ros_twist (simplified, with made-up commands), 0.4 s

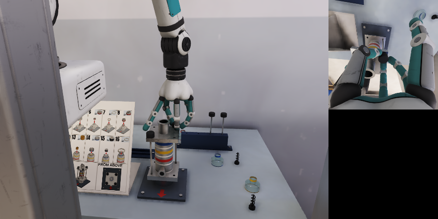R 414 -240 207, 1 -1 -100, -73 -68 0, 23, tips 0 -19 146, 88 -29 146, 11 16 147, -11 17 146, -96 -32 143. Base. Camera -326 -287 520, 94 11 -34, 11 -99 -1

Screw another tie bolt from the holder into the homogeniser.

twist: {linear: {x: 0.001, y: 0.000, z: 0.000}, angular: {x: 0.00, y: 0.00, z: 0.00}}
gripper: {position: 0.036}
thumb: {thumb_x: 0.000, thumb_y: -0.017, thumb_z: 0.001}
index: {index_x: 0.030, index_y: -0.009, index_z: -0.018}
middle: {middle_x: 0.013, middle_y: 0.015, middle_z: -0.001}
ring: {ring_x: -0.014, ring_y: 0.016, ring_z: 0.002}
little: {little_x: -0.014, little_y: -0.004, little_z: -0.009}
cmd_vel: {linear: {x: 0.000, y: 0.000}, angular: {z: 0.000}}
